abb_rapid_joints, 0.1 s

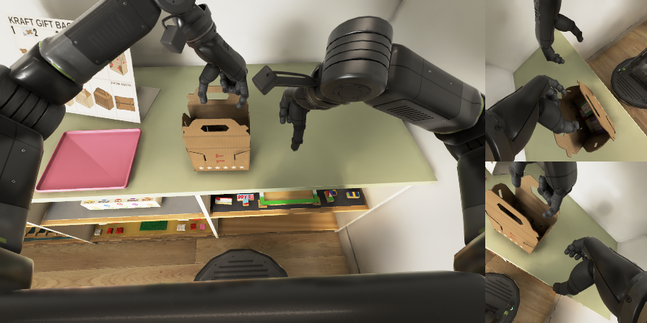R joints 73 39 -58 133 62 -108 75, 368 -119 1032, -15 1 -99, 99 7 -15, 70, tips 15 4 124, 21 89 125, 4 90 125, -12 90 121, -27 92 108. L joints 83 23 -66 91 94 -89 -24, 445 27 1052, -1 21 -98, 2 98 21, 44, tips 15 -6 124, 15 -87 125, 6 -43 74, -10 -40 66, -21 -40 59. Torso joints 313. Base. Head -2 57. Camera 75 -3 1389, 52 -2 -85, -4 -100 0
T_ROB_R: MoveAbsJ [72.5,39.5,-58.3,132.5,62.0,-108.0,75.1], vmax, fine, tool0;
T_ROB_R: g_MoveTo 69.8;
T_ROB_R: Set_thumb [15.2,4.4,124.4];
T_ROB_R: Set_index [20.6,88.8,125.4];
T_ROB_R: Set_middle [4.0,89.7,125.1];
T_ROB_R: Set_ring [-12.0,89.7,121.4];
T_ROB_R: Set_little [-27.4,92.0,108.2];
T_ROB_L: MoveAbsJ [83.5,23.4,-65.6,91.3,93.6,-88.9,-23.7], vmax, fine, tool0;
T_ROB_L: g_MoveTo 44.4;
T_ROB_L: Set_thumb [15.2,-5.7,124.2];
T_ROB_L: Set_index [15.1,-87.1,125.4];
T_ROB_L: Set_middle [6.2,-43.1,74.1];
T_ROB_L: Set_ring [-9.8,-40.0,66.0];
T_ROB_L: Set_little [-21.1,-39.6,58.9];
Set_torso [313.2];
Set_base [0.0,0.0,0.0];
Set_head [-2.3,56.9];

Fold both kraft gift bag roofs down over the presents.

T_ROB_R: MoveAbsJ [77.9,35.9,-65.3,133.3,66.9,-106.9,84.5], vmax, fine, tool0;
T_ROB_R: g_MoveTo 70.1;
T_ROB_R: Set_thumb [14.5,4.8,124.4];
T_ROB_R: Set_index [20.6,88.4,125.4];
T_ROB_R: Set_middle [3.9,90.3,125.1];
T_ROB_R: Set_ring [-12.1,89.5,121.4];
T_ROB_L: MoveAbsJ [85.4,20.5,-63.1,78.2,99.6,-92.6,-29.5], vmax, fine, tool0;
T_ROB_L: g_MoveTo 44.1;
T_ROB_L: Set_thumb [15.1,-5.9,124.2];
T_ROB_L: Set_index [15.2,-87.8,125.4];
T_ROB_L: Set_middle [6.3,-43.2,74.2];
T_ROB_L: Set_ring [-9.8,-40.0,65.6];
T_ROB_L: Set_little [-21.2,-38.8,59.6];
Set_torso [311.4];
Set_base [0.1,0.1,0.0];
